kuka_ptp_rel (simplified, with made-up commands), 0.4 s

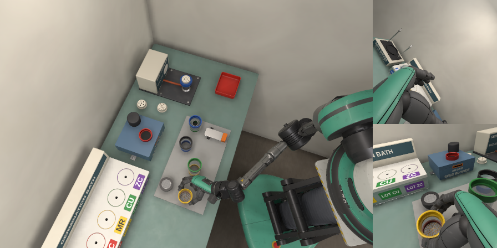R joints 9 12 -31 98 -33 -69 121, 537 -141 60, 62 26 -74, 38 -92 -1, 51, tips 15 13 124, 24 79 125, 6 79 125, -10 40 61, -21 39 55. L joints 11 28 6 137 56 -56 87, 461 121 453, 28 -96 -2, -95 -28 13, 96, tips 15 12 123, 21 -106 124, 4 -106 125, -13 -107 122, -28 -104 102. Torso joints 310. Camera 568 38 1199, -7 -39 -92, -98 19 0

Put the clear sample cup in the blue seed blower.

R: PTP_REL {A1 0.86, A2 -0.33, A3 1.50, A4 6.92, A5 2.31, A6 -5.75, A7 -5.83}
R: GRIP(36.2)
R: SET_ring({ring_x 0.1, ring_y 0.3, ring_z -2.6})
R: SET_little({little_x -0.3, little_y 1.2, little_z -1.4})
